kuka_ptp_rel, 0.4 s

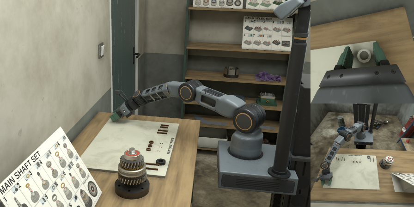R joints 30 73 43 56 28 108, 751 -319 43, 79 -1 -62, -1 -100 0, 54. Torso joints 528. Base. Camera 269 1510 793, 13 -93 -34, -99 -15 2

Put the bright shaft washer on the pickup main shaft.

PTP_REL {A1 -0.04, A2 1.41, A3 -1.02, A4 0.57, A5 -0.23, A6 -0.62}
